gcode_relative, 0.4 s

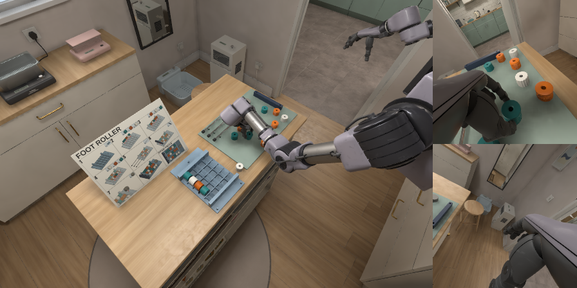R 487 -386 1201, 0 0 -100, 100 0 0, 96, tips 15 -12 123, 26 105 124, 5 106 125, -16 106 122, -40 102 103. L 520 170 904, -20 -7 -98, -44 90 3, 18, tips 15 -23 124, 22 -67 126, 5 -45 64, -12 -42 57, -28 -39 52. Base. Camera -32 679 1837, 50 -29 -81, -50 -86 0

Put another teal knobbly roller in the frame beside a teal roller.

T2 G91 G1 X-25.2 Y45.9 Z7.5 A6.6 B-20.6 C-0.7 S3.1
T2 M100 (thumb) 0.2 -1.3 -0.2
T2 M100 (index) 0.0 1.8 0.1
